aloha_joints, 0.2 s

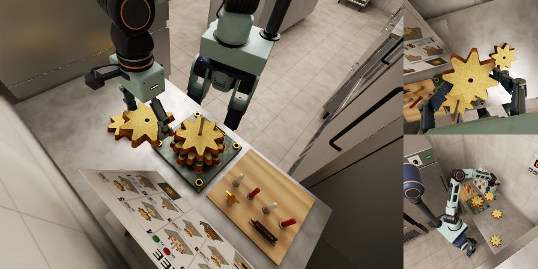R joints -24 36 -43 98 28 57 -11, 535 -66 192, 1 -1 -100, -31 -95 0, 116. Torso joints 431. Base. Camera 781 153 608, -55 -14 -82, -40 91 11
[-0.416, 0.623, -0.746, 1.707, 0.491, 0.991, -0.188, 0.84, 0.431, 0.000, 0.000, 0.000]

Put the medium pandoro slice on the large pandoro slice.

[-0.550, 0.526, -0.783, 1.793, 0.427, 1.004, -0.077, 0.82, 0.431, 0.000, 0.000, 0.000]
